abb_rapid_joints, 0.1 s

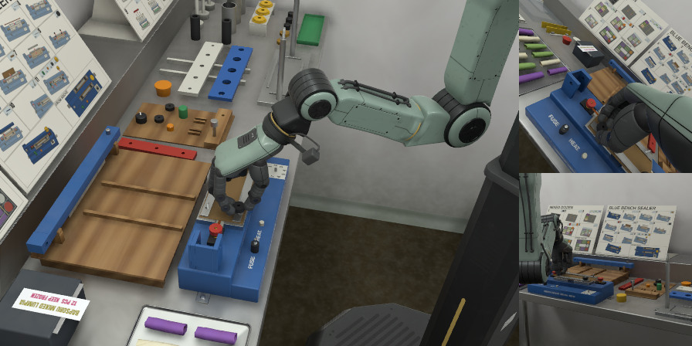R joints -70 -6 121 -9 -79 14, 241 414 102, -1 0 -100, 57 82 0, 15, tips 20 37 148, 31 72 150, 8 71 150, -13 51 67. Torso joints 798. Base. Camera -379 912 855, 57 -50 -65, -63 -77 4
MoveAbsJ [-70.3,-6.0,120.7,-9.1,-79.0,14.3], vmax, fine, tool0;
g_MoveTo 15.1;
Set_thumb [19.8,37.4,148.3];
Set_index [31.3,72.3,149.6];
Set_middle [8.4,70.8,150.2];
Set_ring [-13.4,51.5,67.2];
Set_torso [798.3];
Set_base [0.0,0.0,0.0];

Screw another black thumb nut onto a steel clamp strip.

MoveAbsJ [-70.7,-6.1,120.1,-10.0,-78.5,15.7], vmax, fine, tool0;
g_MoveTo 0.5;
Set_thumb [20.1,52.4,143.8];
Set_index [29.8,65.4,147.6];
Set_middle [7.8,64.1,147.8];
Set_ring [-13.3,51.5,67.2];
Set_base [0.1,0.0,0.0];
